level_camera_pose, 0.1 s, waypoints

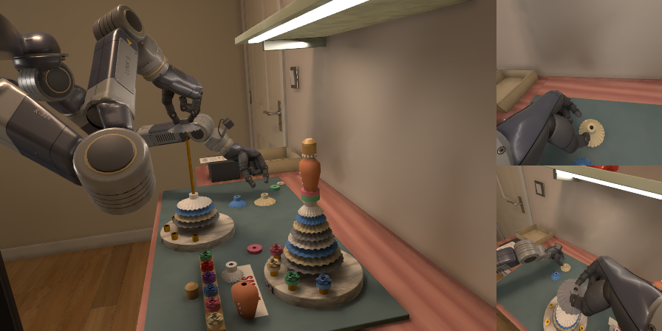R -154 100 799, -15 91 40, 93 0 36, 8, tips 16 29 124, 15 61 125, 7 44 65, -10 42 58, -21 41 53. L 9 332 1006, 31 86 -39, -79 0 -62, 20, tips 15 -22 124, 15 -72 126, 7 -43 74, -10 -40 66, -21 -39 59. Base. Camera 1245, -2 27 96, 100 7 0
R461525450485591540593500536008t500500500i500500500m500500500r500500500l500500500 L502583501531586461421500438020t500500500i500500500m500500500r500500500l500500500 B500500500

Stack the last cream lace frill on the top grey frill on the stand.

R462532450485590540594500535000t500505500i501496499m500500501r500499501l501500500 L505590498531587461421500439019r500501499l500500499 B501500500
